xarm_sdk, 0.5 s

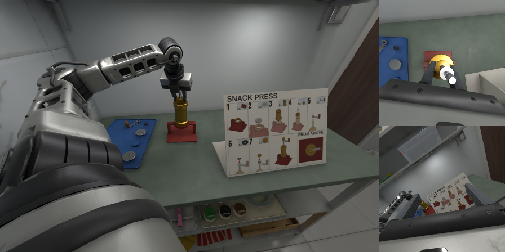R 407 -124 1218, 68 73 -7, 68 -67 -31, 110. L 419 512 983, 32 25 -91, 61 -79 0, 32. Base. Head 50 36. Camera 97 67 1232, 52 62 -59, 76 -64 0
right.set_servo_cartesian([407.2, -124.0, 1218.1, -102.9, -71.7, -30.7])
right.set_gripper_position(850)
left.set_servo_cartesian([419.1, 512.1, 983.2, 179.9, -24.0, 37.8])
left.set_gripper_position(248)
base.move(0.0, 0.0, 0.0)
head.move(49.9, 35.9)

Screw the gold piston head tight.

right.set_servo_cartesian([406.9, -124.3, 1218.1, -102.9, -71.7, -30.8])
left.set_servo_cartesian([418.7, 511.3, 985.5, 179.9, -24.1, 37.8])
left.set_gripper_position(349)
head.move(49.8, 35.9)
